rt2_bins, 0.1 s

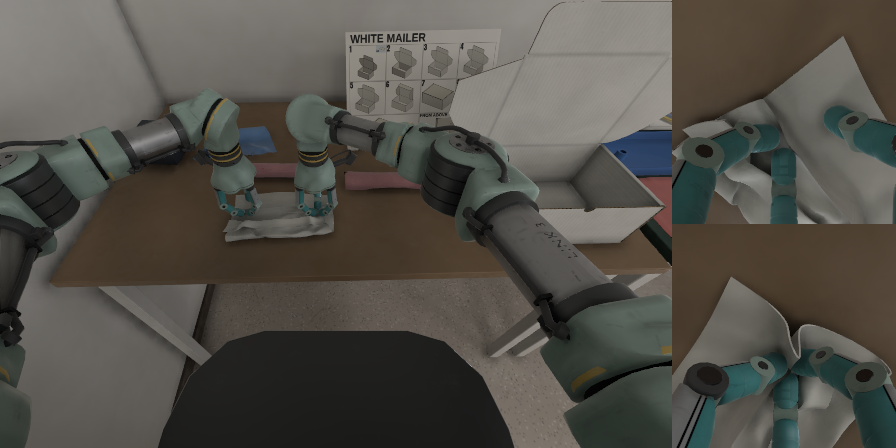R 585 46 15, 0 0 -100, -100 0 0, 4, tips 0 -6 145, 10 8 147, -10 7 147. L 578 216 22, 0 0 -100, 100 1 0, 26, tips 0 39 147, 10 -6 147, -10 -6 146. Base. Head 0 50. Camera 104 2 537, 64 0 -77, 0 -100 0

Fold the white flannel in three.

0 128 128 128 128 128 128 254 128 128 128 128 128 128 128 128 128 127 128 128 128 128 128 209 128 128 128 128 128 128 128 128 128 128 128 128 128 128
